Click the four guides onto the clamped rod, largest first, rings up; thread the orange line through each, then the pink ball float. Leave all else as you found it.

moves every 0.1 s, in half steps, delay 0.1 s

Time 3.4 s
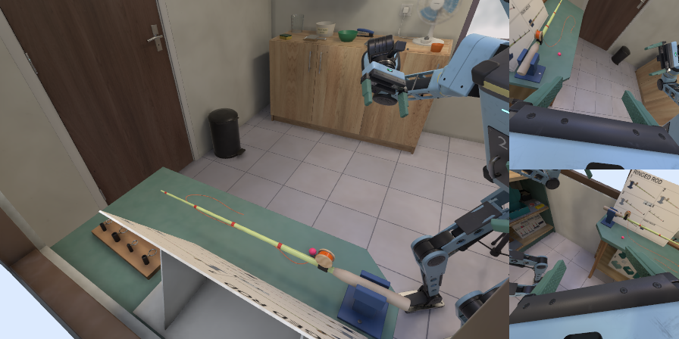C538 R583583417486548414408462493110e626610509 L593579327444552565558469575110e646613252

hold
R500494500 L500494500e506488494
R500478500e504474505 L500478500e515464484
R500462500e505454508 L502460501499500502500e521440478
R502450501499500502500e505442508 L503450499e520430480
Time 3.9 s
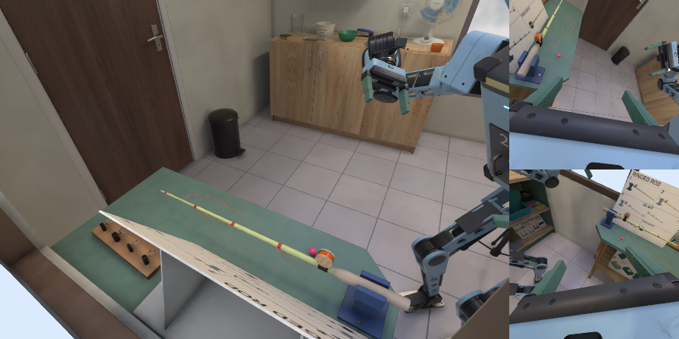C538 R583580417486548414408461493110e627607509 L593576327444552565558469575110e647609251

R502448501e503440507 L501448498e515432484
R500452500500500500500e501444506 L498452499e515438488
R498462499e505452503 L500464500e521446490
R498482499501500498500e511468502 L498482499501500498500e524462492
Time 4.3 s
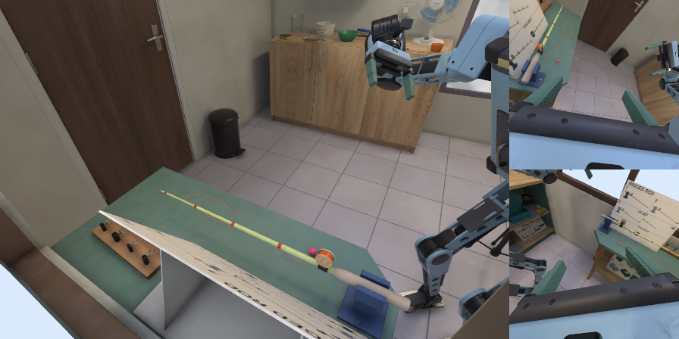C538 R584569417486548413408461493110e627595511 L593565327444552564558470575110e651594247

Re509486501 Le516484494
R500502500
L500500500
hold
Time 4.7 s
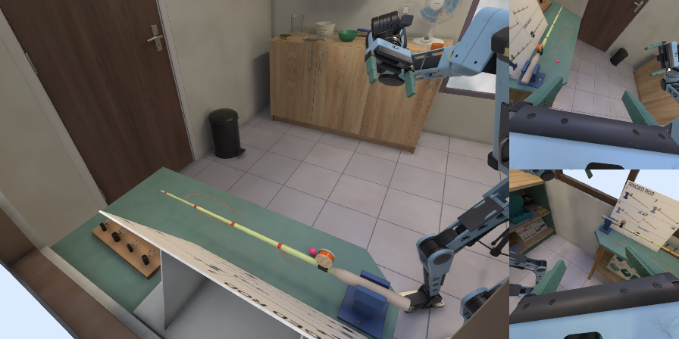C538 R583568417486549414408462493110e629591511 L593564327445552565558469575110e654589246

hold
hold
B501498501
B502496503
B502494504
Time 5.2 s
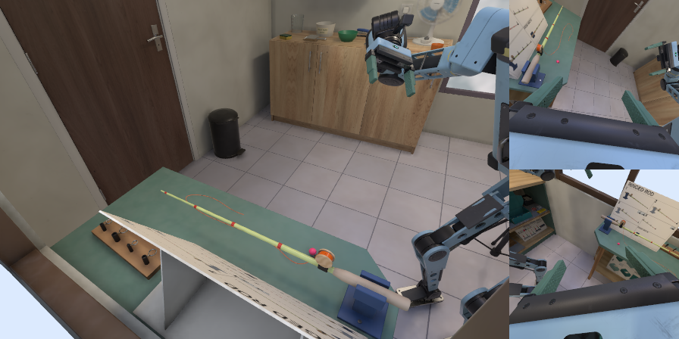C538 R583568417486549414408461493110e628591511 L593564327444552565558469575110e654589246

B503492505
B504489507
B505487508
B506486510
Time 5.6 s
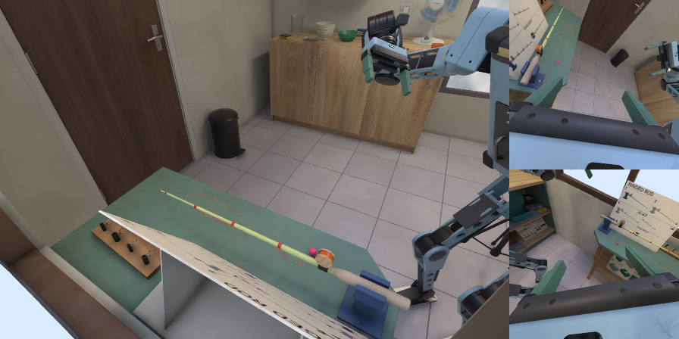C538 R581568418488549414408461491110e624591513 L592564328443552564557469576110e654589249

L499500502 B507484511
B508482512
B509480513
B509478514
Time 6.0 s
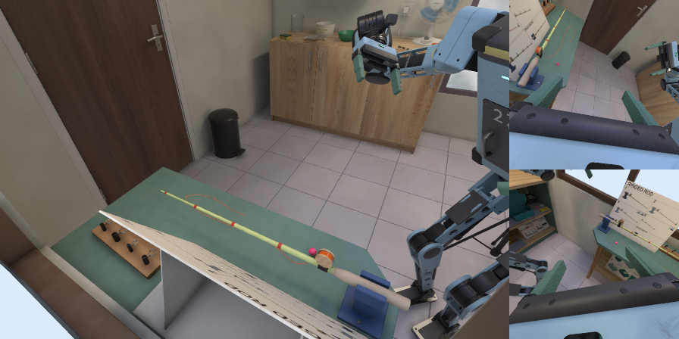C538 R576568421490549413408461488110e616590517 L590564331441552562554469578110e654589254

B510477515
B510475517
B511473518
B512472519
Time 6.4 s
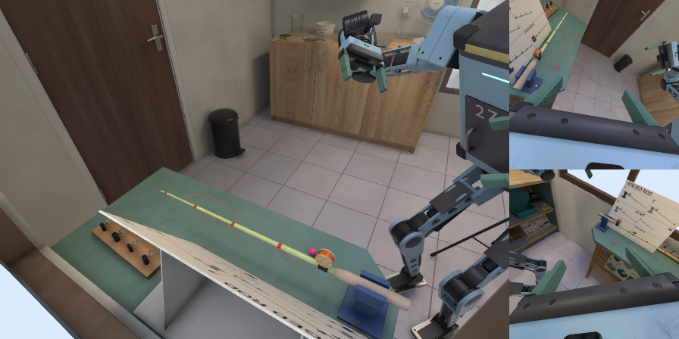C538 R568568425494549413409461484110e604590523 L586564336439552559551469580110e654589261

B513470520
B514469521
B514468521
B514466522
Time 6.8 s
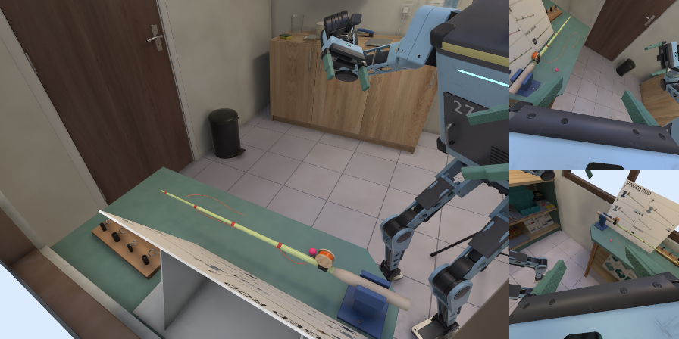C538 R559568429499549413410461480110e587590529 L582564341436552556547469583110e653589271

B515465523
B516464524
B516463524
B516462525
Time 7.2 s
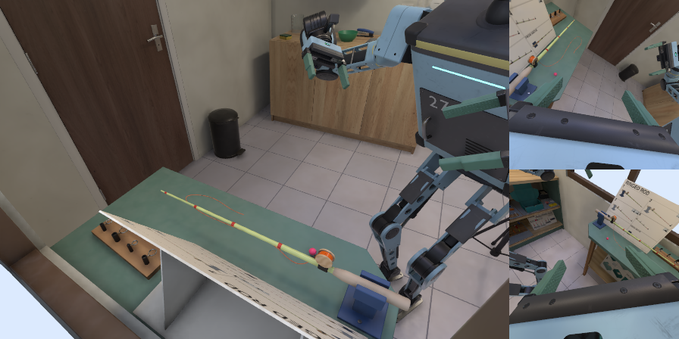C538 R545568433506549413412461473110e568590535 L574564348431552551540469586110e651589282

B516462526
B517462526
B517461526
B517460526
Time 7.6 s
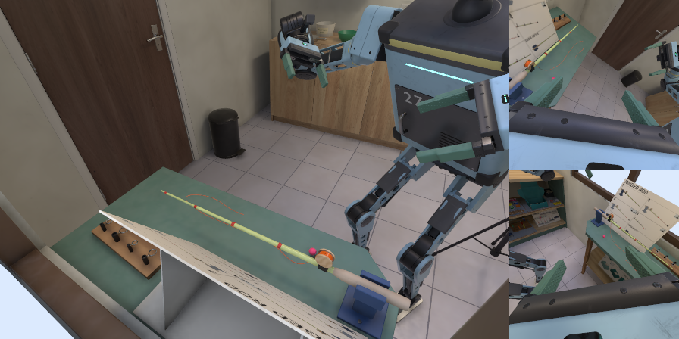C538 R531568437512549413414461466110e546590540 L567564354428552545533469589110e649589294

B518459527
B518459527
B518459527
B518460527
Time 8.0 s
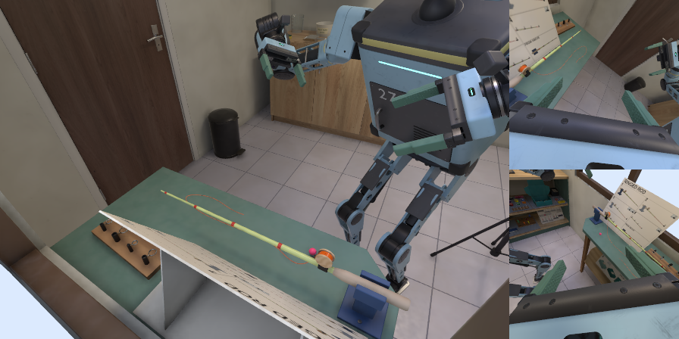C538 R516568440519549415417461459110e523590544 L559564360424552539526469591110e645589307

B517460527
B517460527
B517460527
B518460527
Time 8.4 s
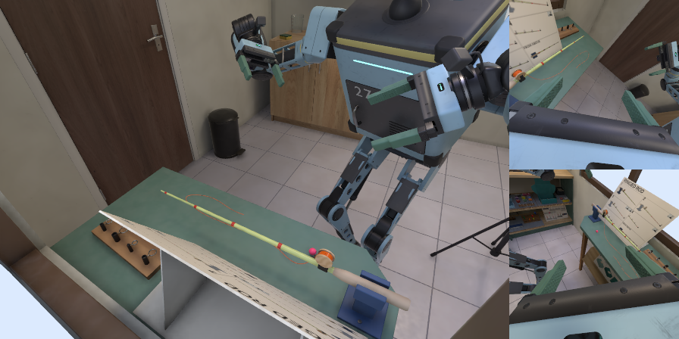C538 R501568441526549417421461453110e499590545 L550564365421552533519469593110e640589319

B517461526
B517461526
B516462525
R500500500 B516463525
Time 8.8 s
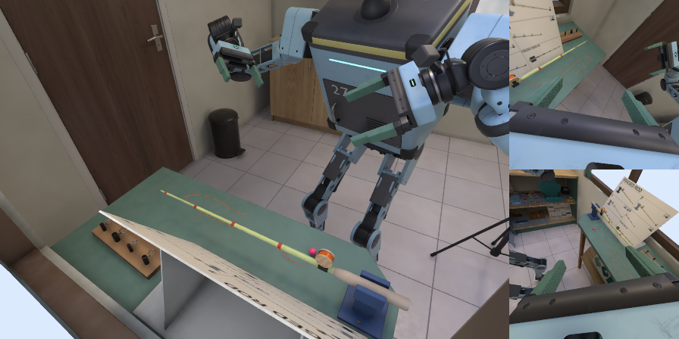C538 R486568441533549419425462447110e476590545 L541564369419552527511469594110e635589331

B516464524
B515465523
B514466522
B514467522
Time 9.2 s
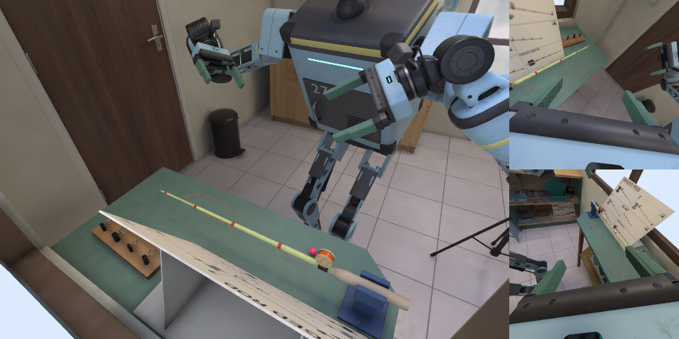C538 R474568440538549421428461442110e455590543 L533564372418552521505469595110e629589341

B514468521
B513470520
B512471519
B512473518
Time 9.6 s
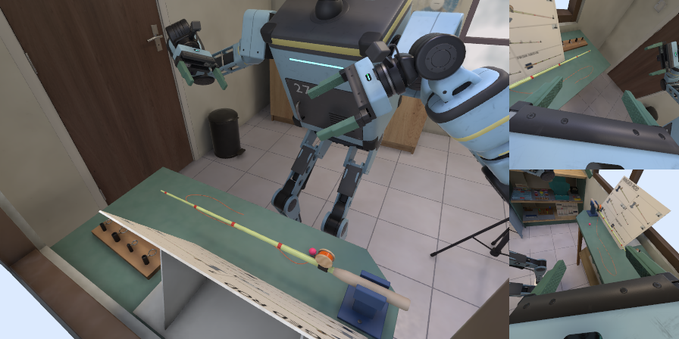C538 R460568439543549424433462437110e437590540 L524564374416552515498469595110e623589349

B511474517
B510476516
B509478515
B509480514
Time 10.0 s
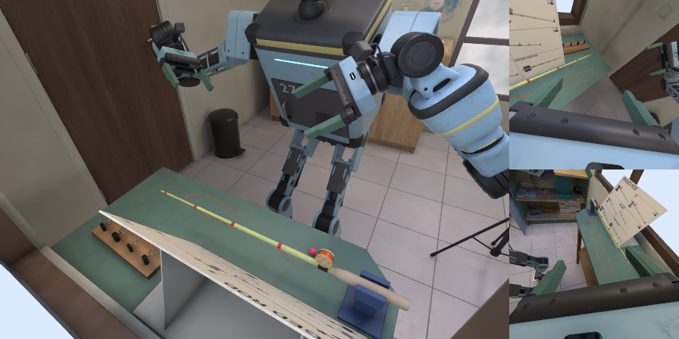C538 R452568437547549426436462434110e422591537 L519564376416552512494469595110e617589356

B508481513
B507483511
B506485509
B505487508
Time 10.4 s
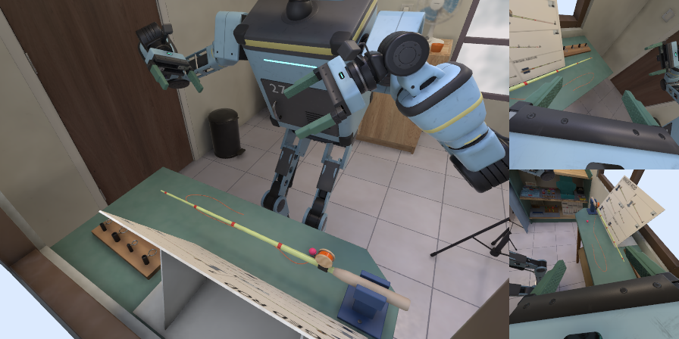C538 R445568435550549428438462431110e411591534 L514564377415552508490469595110e614589361

B504489508
B504491506
B503493504
B502496503
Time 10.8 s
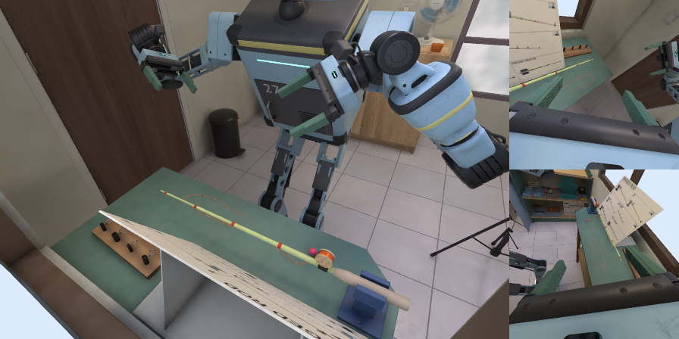C538 R440568434552549429440461430110e405591532 L511564377415552506488469594110e611589364

B501498502
hold
hold
hold
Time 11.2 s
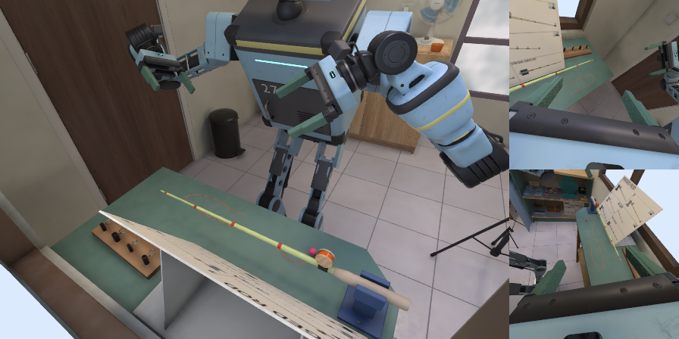C538 R439568434552549430441461429110e403591532 L510564377415552505487469594110e610589364

hold
L500504500498502499500
L501508503495506497500e508488498
L501514503491510492500e512478496
L502520501488512490500e518470498
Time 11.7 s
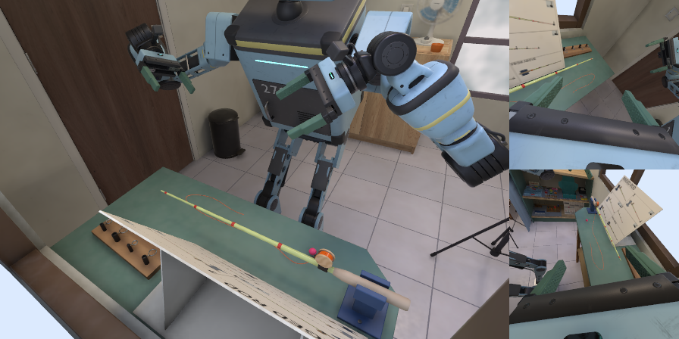C538 R439568434552549430441461429110e403591532 L510565378416554507489472595110e611589364

L504528500484516487500e527464499
L509536501484520485500e532458499
L514538497484520485500e537454502
L521540490484520485500e541452507
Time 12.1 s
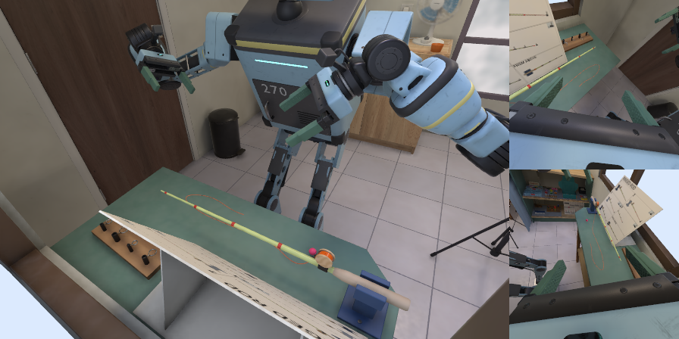C538 R439568434552549430441461429110e403591532 L511572378423563510500483599110e616581364

L527544484485520486500e543450514
L532544480487518487500e547450519
L539542477489516488500e547452523
L543542473490514489500e551456528
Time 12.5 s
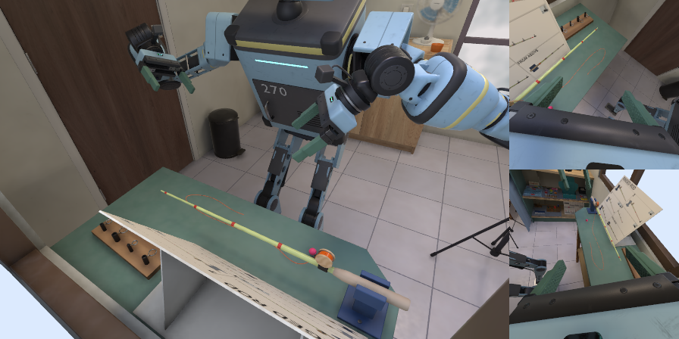C538 R439568434552549430441461429110e403591532 L517581375432572514512493599110e626571366

L547540471493510493500e548462533
L548536469496508495500e547466535
L547530471497506498500e545470537
L546526473496504500500e543476537
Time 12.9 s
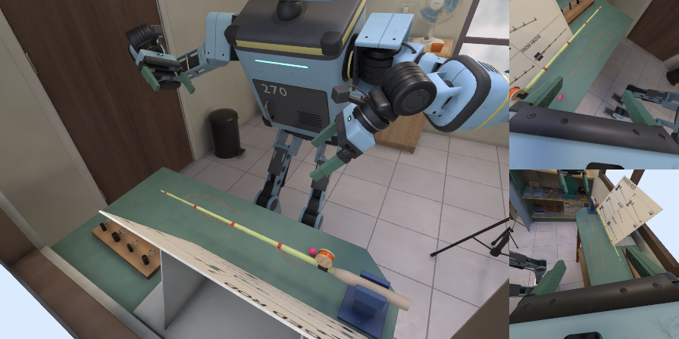C538 R439568434552549430441461429110e403591532 L527589368436575515520497598110e636562373

L543524478497502501500e535484534
L536520481499500502500
L530516484498500503500
L522512488
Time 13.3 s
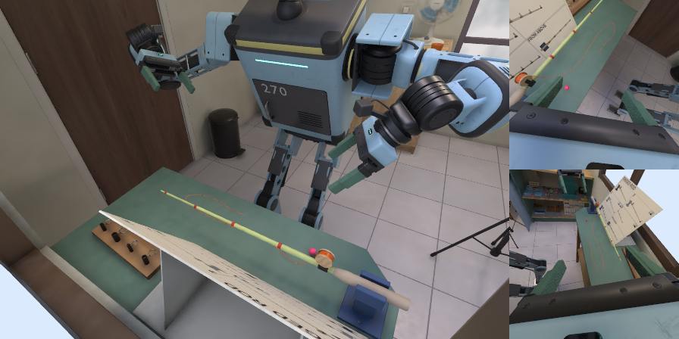C538 R439568434552549430441461429110e403591532 L536594364435575515521499598110e643558380

L514506493
L507502497500498500500
hold
L500500500500500500500
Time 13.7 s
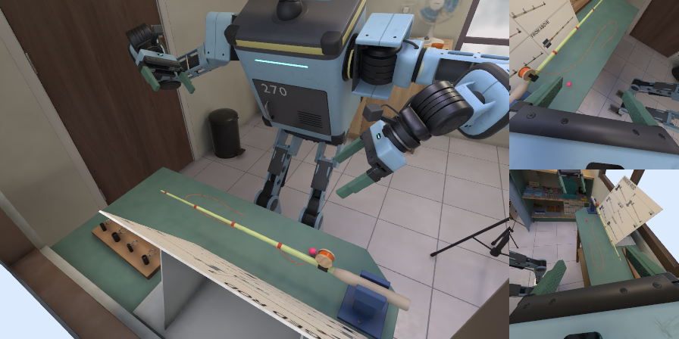C538 R439568434552549430441461429110e403591532 L538595362434574514520500598110e646557384

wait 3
R499504497503502499500
R500508493504504498500e499502494
R499512490508506495500e499506487
R500518486512510493500e498506482
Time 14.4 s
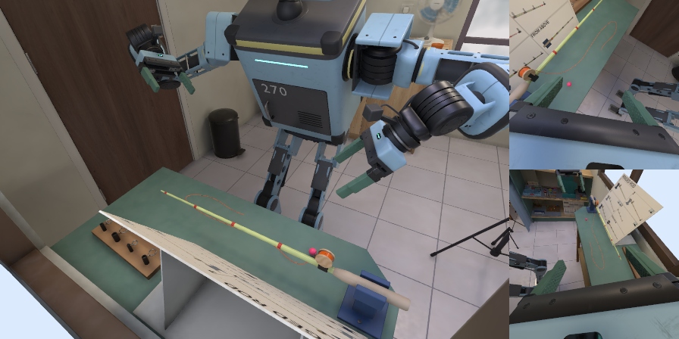C538 R439569433551549430439463430110e403590531 L538595362435574514521500598110e646557384

R499522480514512493500e494504480
R501526477517514492500e494504477
R500528474520518491500e492502471 L500500500
R501532469522520493500e493502467
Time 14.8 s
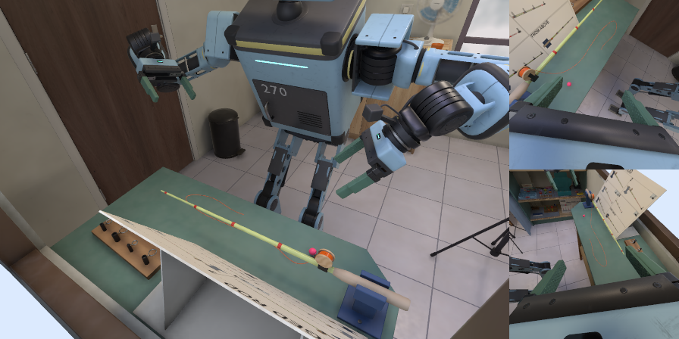C538 R439573429548554431432474432110e402592527 L538595362435574514521500598110e646557384

R502534468523522491500e492502464
R503536466523526491500
R504538464524530492500
R503536462523530494500e489494455
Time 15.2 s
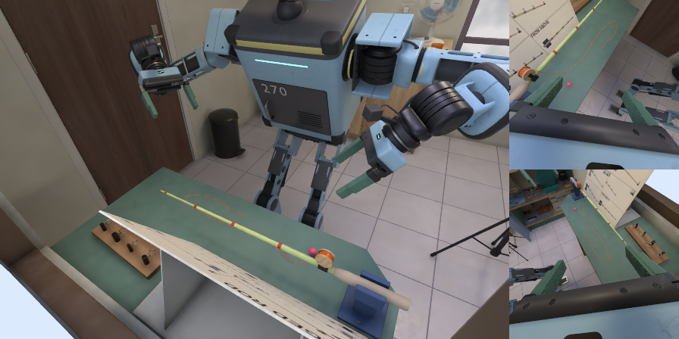C538 R439581422541562433420490441110e400592519 L538595362435574514521500598110e646557384

R502536461522532495500e489490455
R503534462518534498500e491488456
R502532463517536499500e492486454
R502530463514538500500e491482451
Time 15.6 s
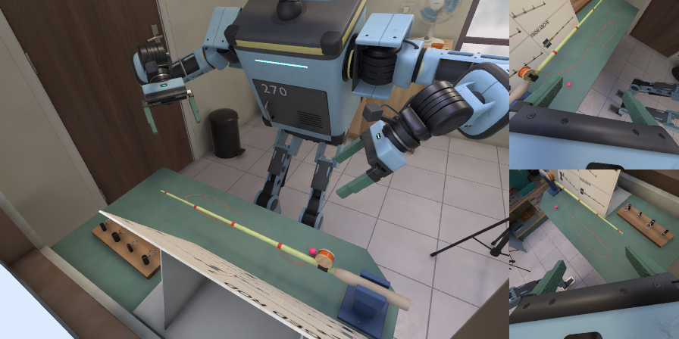C538 R439589413528571436408502462110e398590509 L538595362435574514521500598110e646557384

R500526464512538500500e491476451
R498522466509538501500e492476454
R495518468503538502500e497478457
R493514470501536503500e496474459
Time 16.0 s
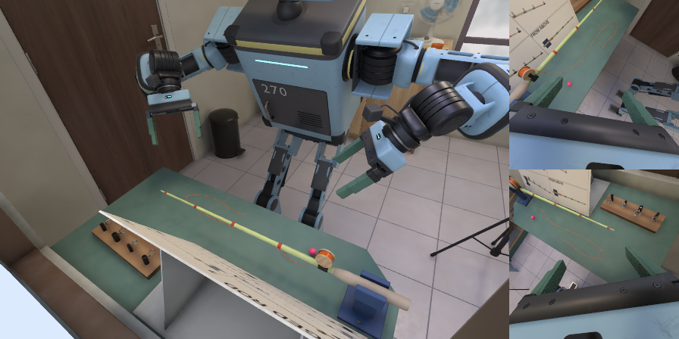C538 R440594406510577437401504489110e397586499 L538595362435574514521500598110e646557384

R493512474500534504500e495472463
R492508476497532505500e497472465
R493504478494528506500e498472470
R493502481492524505500e497474475
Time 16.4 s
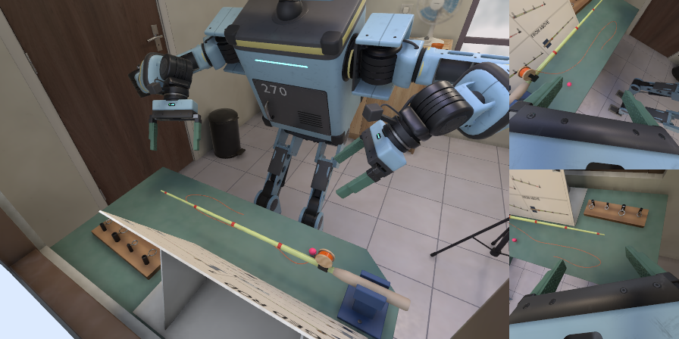C538 R438597399492576436401502515110e396580490 L538595362435574514521500598110e646557384

R492500483492522505500e498476477
R492500487492520505500e499480480
R492498490492516505500e500482486
R495498492493510503500e499486490
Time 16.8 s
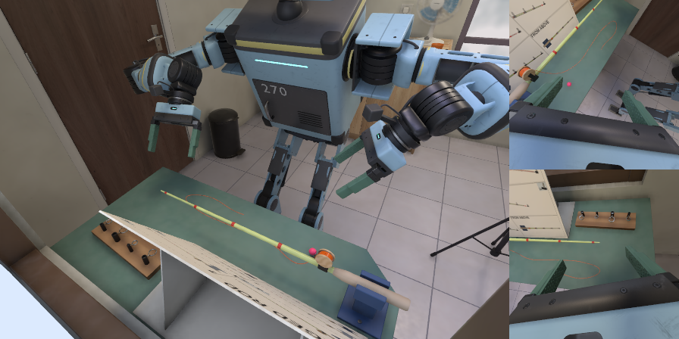C538 R436597396478572434405500532110e396575485 L538595362435574514521500598110e646557384

R497498493494508501500e500490493
R498500496
hold
hold
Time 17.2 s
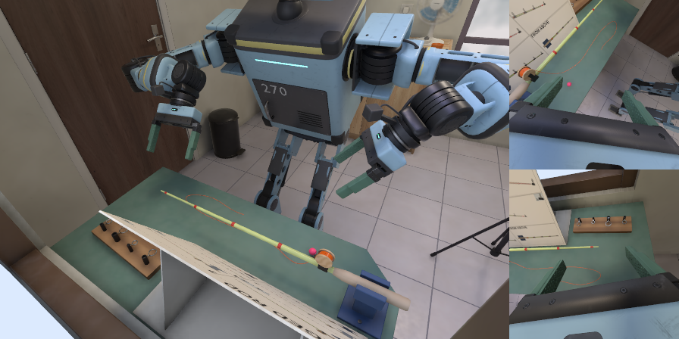C538 R435597394473569433407500537110e396573484 L538595362434574514521500598110e646557384

hold
R484512485500502500460
R465526466500502500460
R449538450503502499460
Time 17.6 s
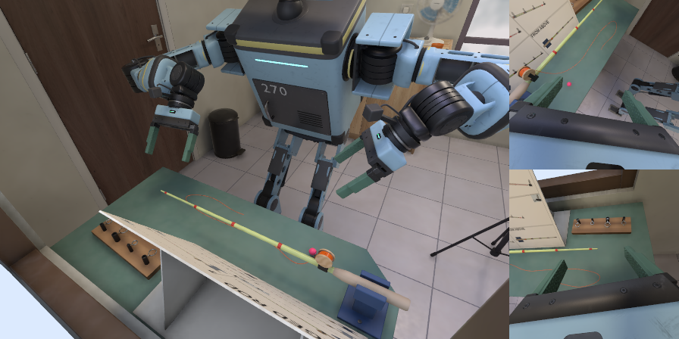C538 R433599392473570434408500538099e396573484 L538595362434574514521500598110e646557384

R443542441503502499460
R440544438500504500460e507512485
R441546436500504500469
R443546434
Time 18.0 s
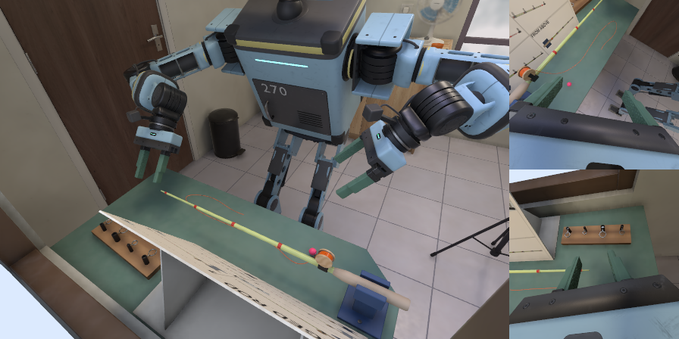C538 R421608379471571435409500540041e397577481 L538595362435574514521500598110e646557384

R445548434
R445548434500502500500
R449546436
R458538447e517508466
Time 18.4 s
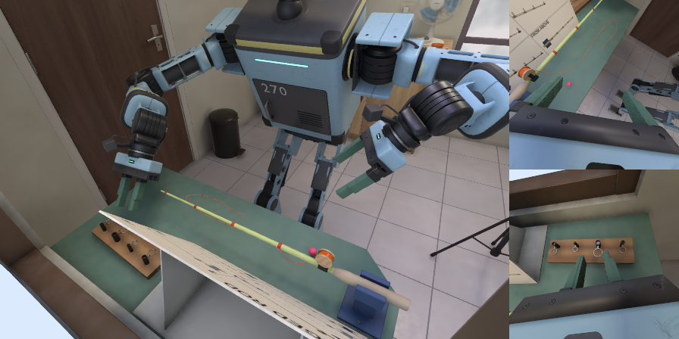C538 R408618365471571436409500542032e401580475 L538595362435574514521500598110e646557384

R471528460e513502473
R485512479
R495504492
hold
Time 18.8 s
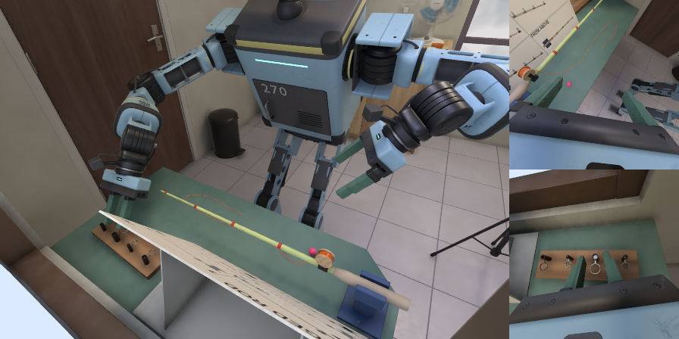C538 R403623358471571436409500542032e403582469 L538595362435574514521500598110e646557384

hold
R499514494
R495530490
R493534488
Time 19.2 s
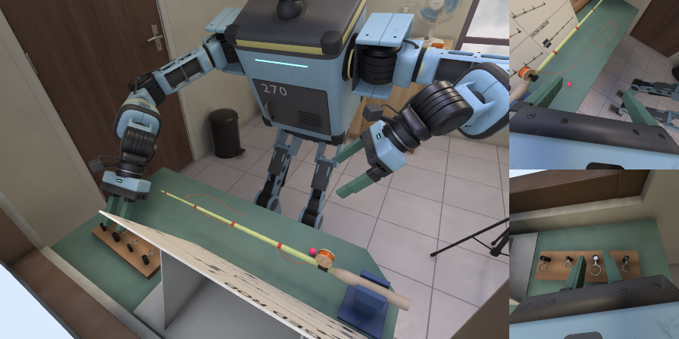C538 R403625357471571436409500542032e404582468 L538595362435574514521500598110e646557384

R493528488
R498522489500498500500
R497514491
R496506495
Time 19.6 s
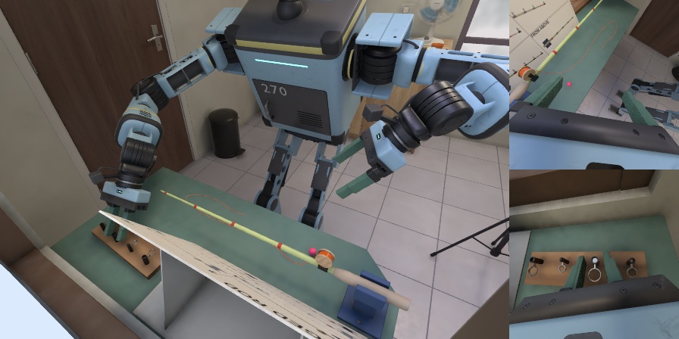C538 R402631355471571436409500541032e406585466 L538595362435574514521500598110e646557384

hold
hold
R500500500499500502468
hold
hold
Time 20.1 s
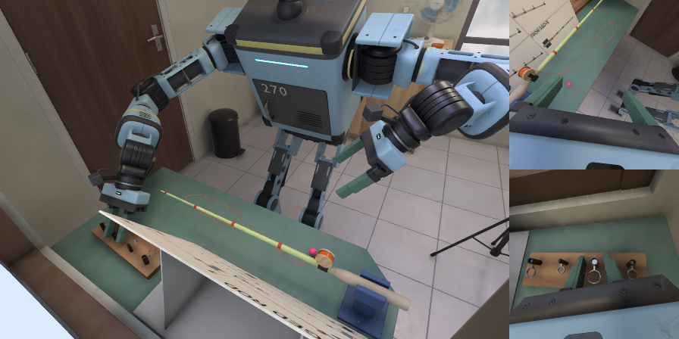C538 R401631355471571436409500541031e406585466 L538595362435574514521500598110e646557384

hold
hold
hold
R501476498
R502454501499502497500
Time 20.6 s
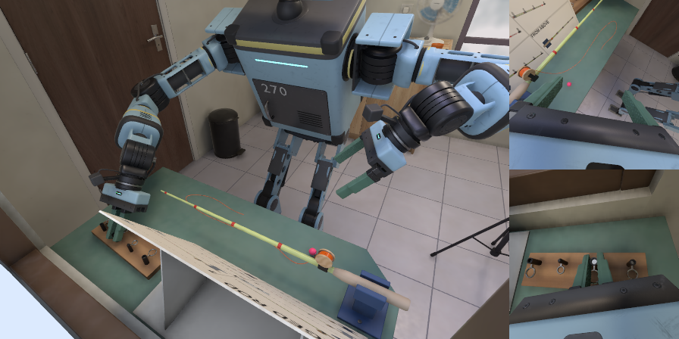C538 R401631355471571436409500541013e406585466 L538595362435574514521500598110e646557384

R503454507503508488500
R503472514504514479500
R504484517506520473500
R504492519507522471500
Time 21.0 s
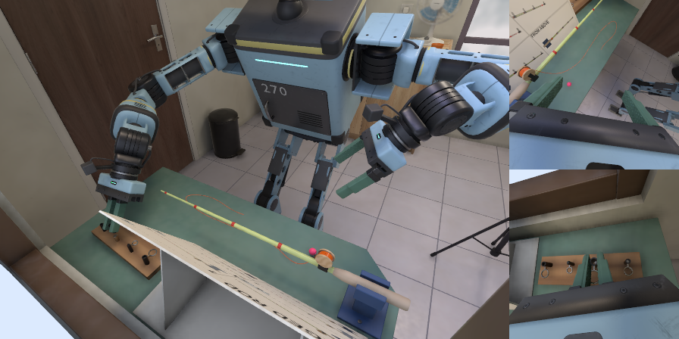C538 R402623356473574438411507546013e405582466 L538595362434574514521500598110e646557384

R507496519506522468500
R507498519506522468500
R506496520506522468500
R506496520506522468500
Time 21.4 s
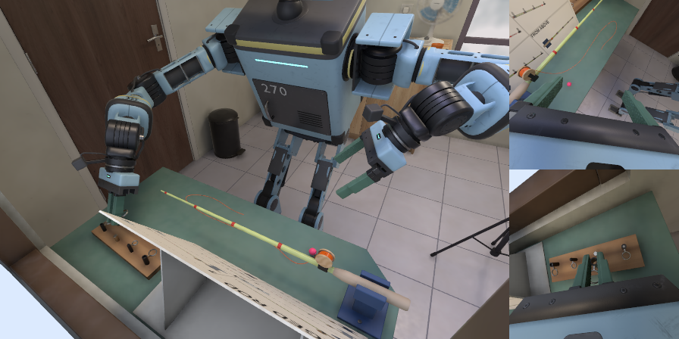C538 R403622360482581445424524560013e405581467 L538595362435574514521500598110e646557384

R507496519506522468500e495494504
R508496517505522470500
R507494519507522471500
R506494520508522469500
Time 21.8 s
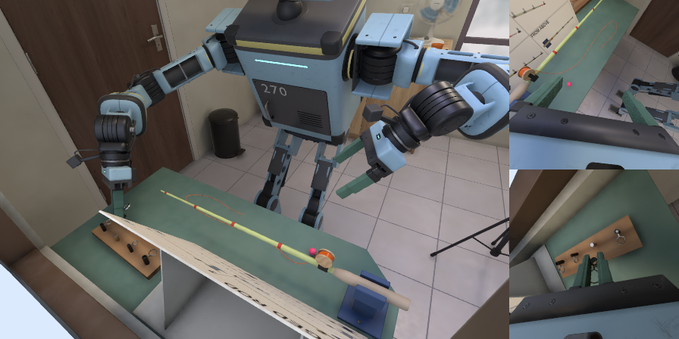C538 R405621364493587450442537572013e404581468 L538595362435574514521500598110e646557384

R507494519506522468500
R508496517506522468500
R510494518506522468500
R510494518506522468500
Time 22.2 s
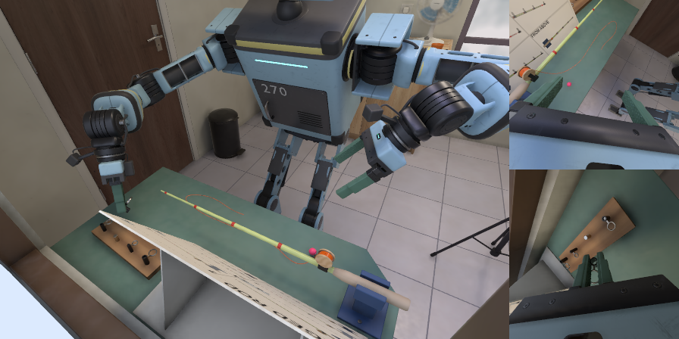C538 R406620368506589455464544582012e403581469 L538595362435574514521500598110e646557384

R507494519506522468500
R506492516505522470500
R508492517505522470500
R510494518506522468500
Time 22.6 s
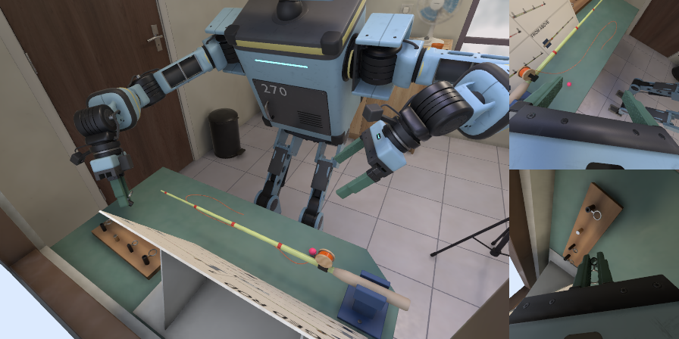C538 R408618372518588456486546588012e402583472 L538595362435574514521500598110e646557384

R508492517506522468500
R506492516506520468500
R506492516506522468500
R508492517506522468500
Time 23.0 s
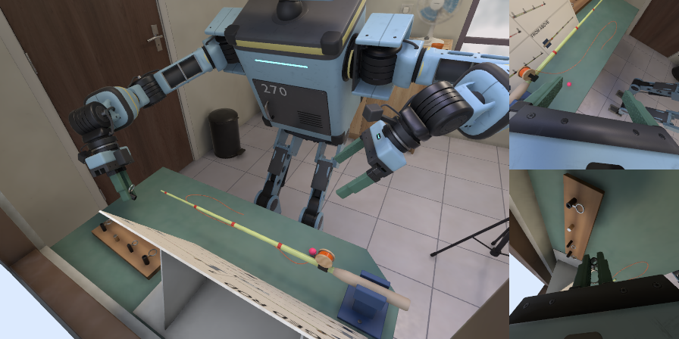C538 R409617375531584456511543590012e402585475 L538595362435574514521500598110e646557384

R509490515505522470500
R509492515505522470500
R507492514506522468500
R511494512505520470500
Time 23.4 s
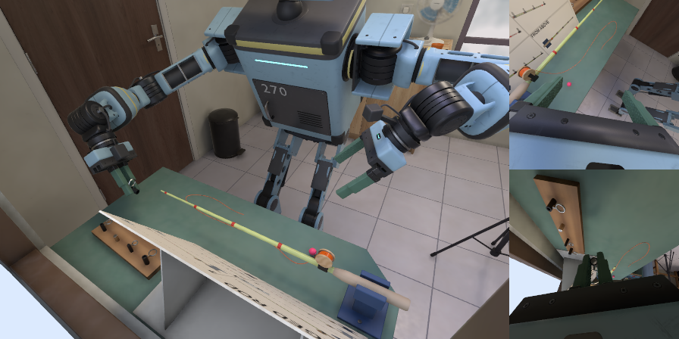C538 R411615379544576453538532587012e401587480 L538595362434574514521500598110e646557384

R523502501504516476500
R534508488503510485500
R525508487
R509504494501502498500
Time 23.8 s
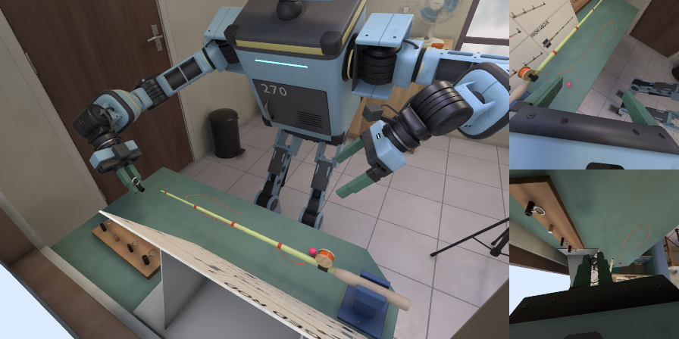C538 R416615380551569449553521582012e401590482 L538595362435574514521500598110e646557384

R500500500
hold
R502500504
R516508513
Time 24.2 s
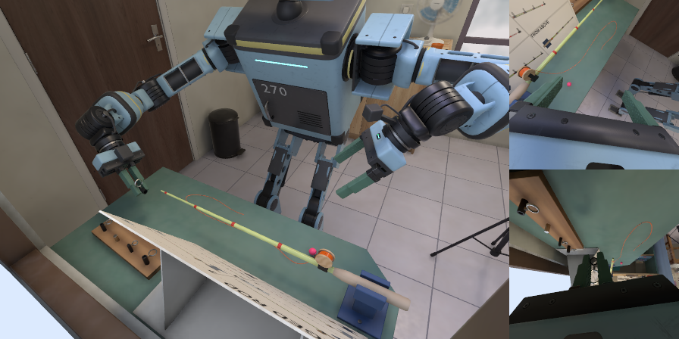C538 R417615379551569449554520582012e402591482 L538595362435574514521500598110e646557384

R527516525
R531518525
R532514516
R528508504500498500500
